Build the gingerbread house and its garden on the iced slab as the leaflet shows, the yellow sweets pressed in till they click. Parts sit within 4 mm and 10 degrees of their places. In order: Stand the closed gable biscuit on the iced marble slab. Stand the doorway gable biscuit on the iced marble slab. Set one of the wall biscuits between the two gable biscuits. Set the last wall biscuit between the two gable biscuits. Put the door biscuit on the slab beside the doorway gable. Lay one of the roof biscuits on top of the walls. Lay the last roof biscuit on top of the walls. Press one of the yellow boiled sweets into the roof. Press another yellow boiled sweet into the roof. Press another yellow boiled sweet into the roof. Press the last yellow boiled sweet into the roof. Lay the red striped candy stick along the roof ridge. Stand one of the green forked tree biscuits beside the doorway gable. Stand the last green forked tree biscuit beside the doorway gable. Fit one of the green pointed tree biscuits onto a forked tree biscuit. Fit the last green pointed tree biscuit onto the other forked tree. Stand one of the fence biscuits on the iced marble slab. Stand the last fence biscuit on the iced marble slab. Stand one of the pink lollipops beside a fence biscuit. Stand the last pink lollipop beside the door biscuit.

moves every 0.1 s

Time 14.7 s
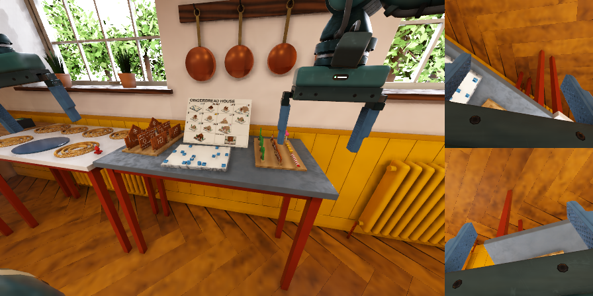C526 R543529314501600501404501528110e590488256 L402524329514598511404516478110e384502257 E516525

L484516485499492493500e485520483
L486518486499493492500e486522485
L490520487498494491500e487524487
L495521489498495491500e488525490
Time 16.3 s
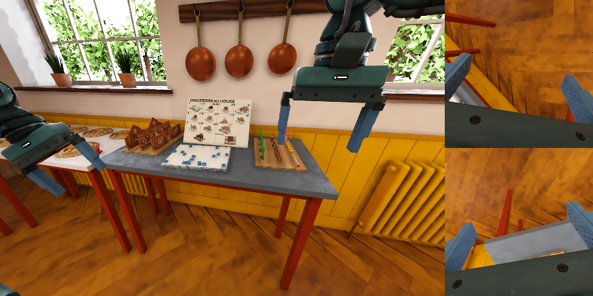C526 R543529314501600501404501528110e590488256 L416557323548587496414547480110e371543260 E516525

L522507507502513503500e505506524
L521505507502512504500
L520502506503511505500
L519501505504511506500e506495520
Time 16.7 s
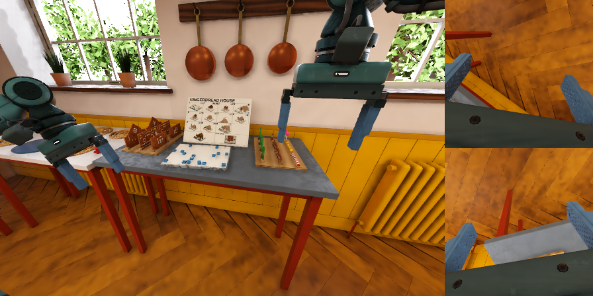C526 R543528314501600501404501527110e589487256 L424558326542590491409542496110e373544271 E516525

L517499504504511507500e506493519
Re502498500 L514498503503510508500e507489516
L512498503503508508500e507489513
L511495504505509509500e508485514
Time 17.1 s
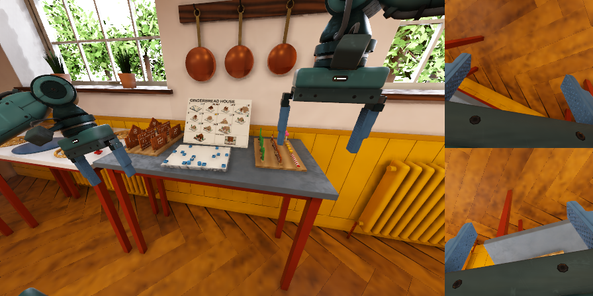C526 R543529314501600501404501528110e590488256 L431559327531595490406532512110e376542278 E516525

L510493503505509510500e508481513
L507493502504507509500e506482508
L504495501504505508500e505486506
L503495501504504508500e505487505
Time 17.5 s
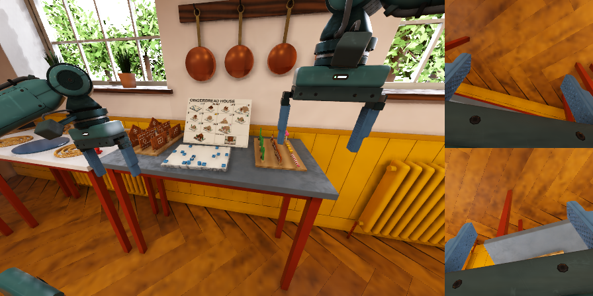C526 R543529314501600501404501527110e590488256 L434556328516598494405517524110e378534282 E516525

L502495501503504507500e505486504
L500495501503504506500e503488501
L499495501503503506500e503489501
L500496501502502505500e503490501
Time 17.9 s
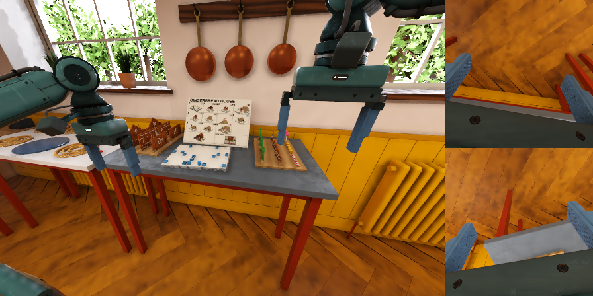C526 R543529314501600501404501527110e590488256 L434554329506600498405507530110e380529283 E516525

L500496501502501504500e503491501
L499497500502501504500e502493500
L499497500501501503500
L499498500501501502500
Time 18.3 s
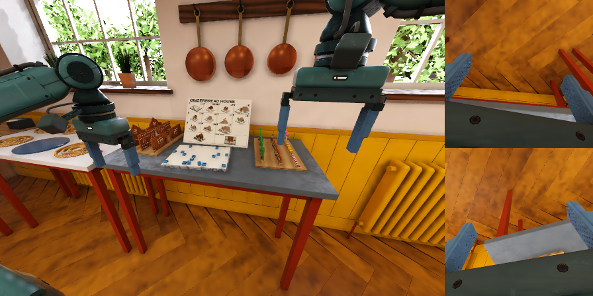C526 R543529314501600501404501527110e590488256 L434553329501600500405501531110e381526283 E516525

hold
L500499500500500501500
hold
L500500500
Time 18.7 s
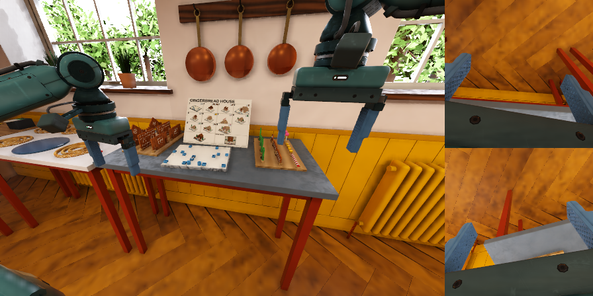C526 R543529314501600501404501527110e590488256 L434553329500600500405500532110e381525284 E516525

hold
hold
B502501500
B508505501
B515509502
